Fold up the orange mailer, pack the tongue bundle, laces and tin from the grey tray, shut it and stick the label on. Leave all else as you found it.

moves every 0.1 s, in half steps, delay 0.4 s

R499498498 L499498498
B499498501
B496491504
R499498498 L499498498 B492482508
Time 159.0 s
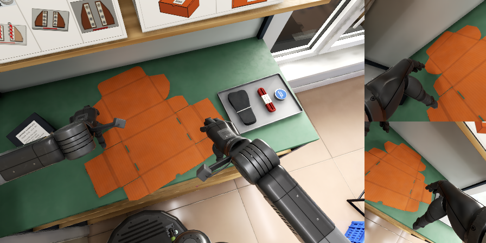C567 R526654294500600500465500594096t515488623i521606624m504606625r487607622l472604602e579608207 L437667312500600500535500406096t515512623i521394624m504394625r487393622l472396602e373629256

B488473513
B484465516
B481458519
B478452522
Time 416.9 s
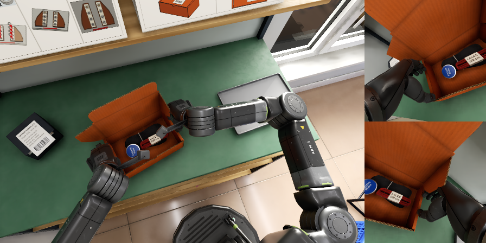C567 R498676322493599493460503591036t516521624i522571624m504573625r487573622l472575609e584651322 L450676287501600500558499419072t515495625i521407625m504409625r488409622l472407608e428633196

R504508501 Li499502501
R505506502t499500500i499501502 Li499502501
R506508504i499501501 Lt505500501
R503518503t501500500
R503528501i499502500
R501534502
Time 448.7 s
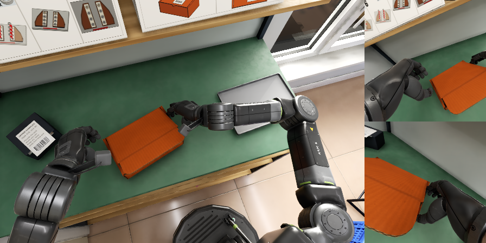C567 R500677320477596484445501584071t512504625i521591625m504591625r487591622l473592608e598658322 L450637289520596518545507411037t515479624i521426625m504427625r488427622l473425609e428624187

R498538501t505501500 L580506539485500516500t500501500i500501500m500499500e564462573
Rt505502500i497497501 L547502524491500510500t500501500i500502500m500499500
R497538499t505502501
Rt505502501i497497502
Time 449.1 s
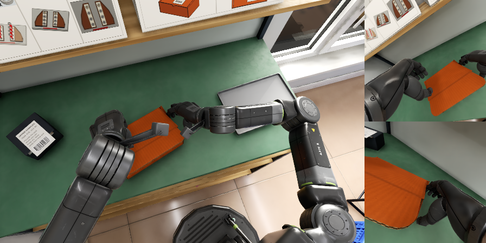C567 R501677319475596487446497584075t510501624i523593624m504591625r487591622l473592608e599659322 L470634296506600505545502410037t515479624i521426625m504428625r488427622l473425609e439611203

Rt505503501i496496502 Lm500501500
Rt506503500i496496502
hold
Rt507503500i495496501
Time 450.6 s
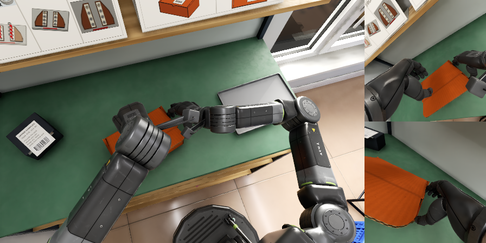C567 R501677319475596487445497583074t514503624i521593625m504591625r487591622l473592608e599659322 L478634299500600500545500410036t515479624i521428625m504428625r488427622l473425609e447606213

R482488521487504492500t498500500 L513514476513498506500
R483496517487502494500e477488500 L513514476512500504500
R492504507 L509512484508500504500
L506506492
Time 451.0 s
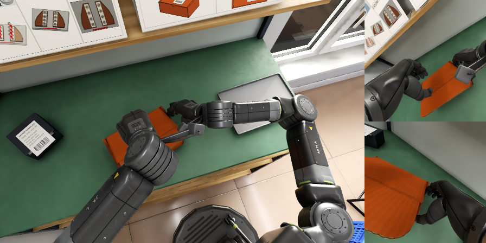C567 R500676321479596483445503583070t516504625i520590626m504590625r487587622l473590609e597658322 L479637297495600508545509411036t515479624i521428625m504428625r488427622l473425609e445606209

hold
hold
hold
L504502492503500501500
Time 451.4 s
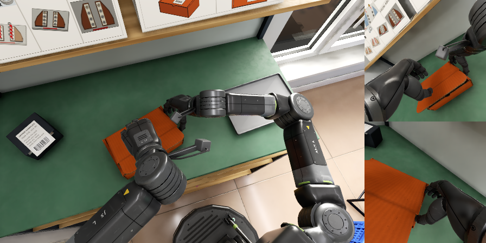C567 R498675323482596477446510584071t515504625i521590626m504590625r487588622l473590609e593656323 L481640294492598515545517413036t515479624i521428625m504428625r488427622l473425609e443606206

R503506497 L508504487505500502500
R502516495 L510510481507500502500
R502526495 L512514481508500504500
R502536495 L510516481508500504500
R501544497 L509516484508500504500
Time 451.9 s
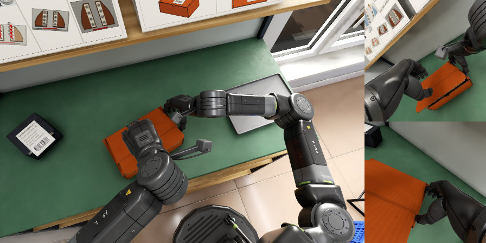C567 R498675323482596477446510584071t515504625i521590626m504590625r487588622l473590609e594656322 L481640294492598516545518413036t515479624i521428625m504428625r488427622l473425609e443606206

R501544497 L503512490
Rt500501500 L499506498
Ri498499501
Rm500499500
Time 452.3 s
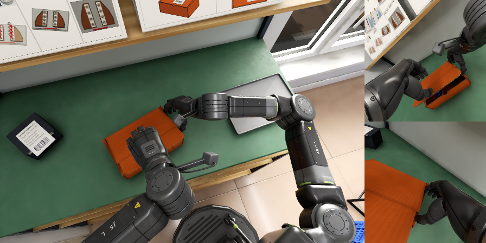C567 R498676323479596479446506584071t515504625i523591625m504590625r487588622l473590609e595657322 L484642290489597521545524414036t515479624i521428625m504428625r488427622l473425609e442607204

Ri498498501
hold
Rt500501500
L497498503
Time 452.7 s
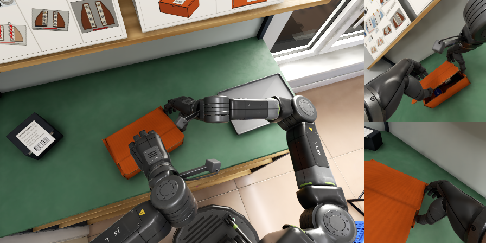C567 R498677323477595481446503584070t515505625i523590625m504590625r487588622l473590609e596658322 L485644288488597523544526414036t515479624i521428625m504428625r488427622l473425609e441607204

hold
Rm500499500
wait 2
R498540494489504487500 L513530489511500507500
R496540495489508487500t500501500 L530560477521498512500
R497540492490508489500 L546580473518500508500e513506531
R498540494492506488500 L552584479508500504500
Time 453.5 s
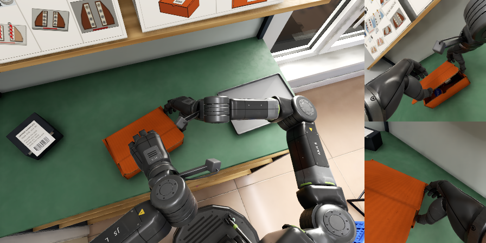C567 R498677323477595482446503584069t515505625i523590625m504588625r487588622l473590609e596658322 L485643288488597523544526414036t515479624i521428625m504428625r488427622l473425609e441607204

R498542494494502489500i498498500 L552590486
R499544496495500491500m500499500 L544588493
R500544494495500493500i498497500 L530584494e520532556
Rt500502500 L514580493e511534543
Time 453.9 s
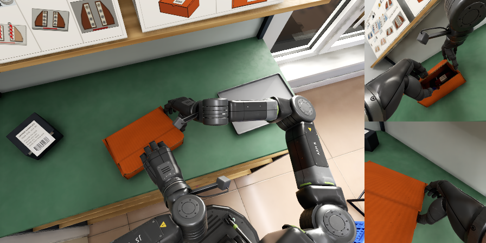C567 R498677323476595483451503587068t515506625i523590625m504588625r487588622l473590609e595658322 L492655284483593534543538418036t515479624i521427625m504428625r488427622l473425609e442608207

R497544492497500492500 L504572494497500499500e505534532
Ri498497501 L499560496495500498500e504532524
L497536499
hold
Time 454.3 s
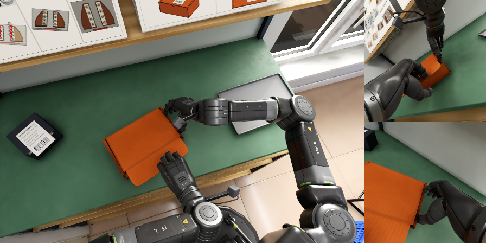C567 R498677323476595483451503587068t516505624i523590625m504588625r487588622l473590609e595658322 L500673282482592534543538418037t515479624i521428625m504427625r488427622l473425609e447614220

L496508501
Lm500504499
hold
Lm500505499
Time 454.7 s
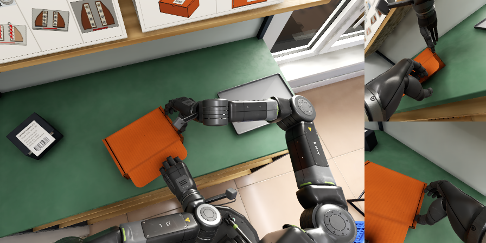C567 R498677323476595483451503587068t516506624i522590625m504587625r487588622l473590609e595658322 L501682281483593532543537418038t515479624i521428625m504425625r488427622l473425609e448619225

L494514500m500504500
L496532499497500497500
L496544499494500496500m500502501
L494546502490500495500m500500501
L492526507495500498500m500498500
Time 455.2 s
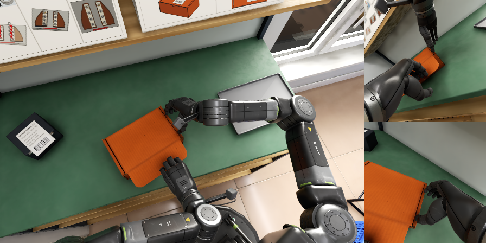C567 R498677323476595483451503587068t516506624i522590625m504587625r487588622l473590609e595658322 L501683281483593532543537417037t515479624i521428625m504427624r488427622l473425609e448620225

L488502513505500502500m500497500e503498501
L483480519513500506500m500496500e505482496
L481466524515500507500m500494501
L478458527513500506500m500493502r499496500
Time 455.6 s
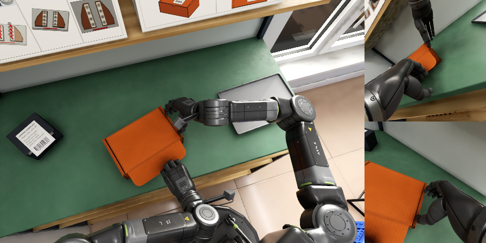C567 R498677323476595483451503587068t516506624i522590625m504587625r487588622l473590609e595658322 L501690280484594530543533416035t515479624i521428625m504431625r488428621l473425609e448624227

L477458530508500504500m500492502r499495501
L478464527m500492502r499494501
L485480518m500491502r500494501
Lm500492502
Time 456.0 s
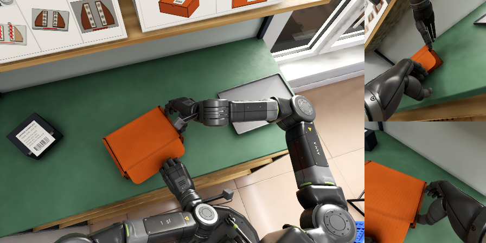C567 R498677323476596483451503587068t516506624i522591625m504587625r487588622l473590609e595658322 L500687283481592535542540419033t515479624i521429625m504433623r488431621l473425609e449622227

Lr500495501
Lm499493502
Lm499493502
Lm499494502r500498500
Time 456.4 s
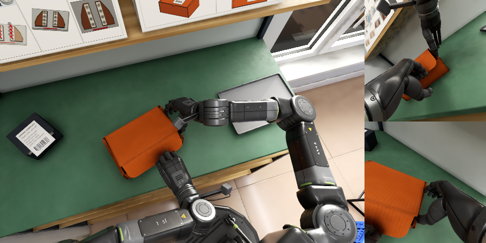C567 R498677323476596483451503587068t516506624i522590625m504587625r487588622l473590609e595658322 L497681287480590538541543420035t515479624i521428625m504429624r487428621l473425609e447620224

Lm500494502
hold
L490494508m500495502r500501500
L486484515r500502500
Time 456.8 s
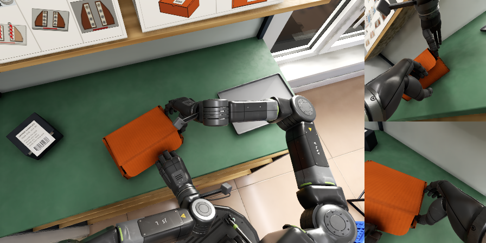C567 R498677323476596483451503587068t516506624i522590625m504587625r487588622l473590609e595658322 L497681287480590538541543420037t515479624i521428625m504427625r487425622l473425609e447620224

L482478521r500503500
L482480521r500502500
L479482525
L472480535m500494501e495492487
L468480541e495492487
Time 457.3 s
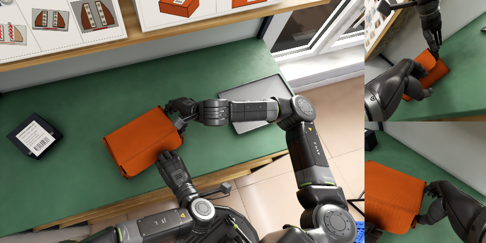C567 R498677323476596483451503587068t516506624i522590625m504587625r487588622l473590609e595658322 L497680287480590538541543420036t515479624i521428625m504428626r487425622l473425609e447619223

L468484541e497496491
L474488533e495500493
L483494519502500499500e499498496
Lm501497500e499500498
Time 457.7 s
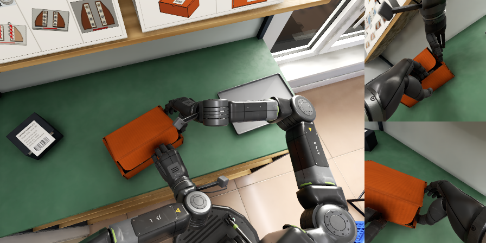C567 R498677323476596483451503587068t516506624i522590625m504587625r487588622l473590609e595658322 L494676292480590538541543420037t515479624i521428625m504427626r487427622l473425609e446618221

L494500506500500500500
hold
L494498502m500498499
L507498483503500501500
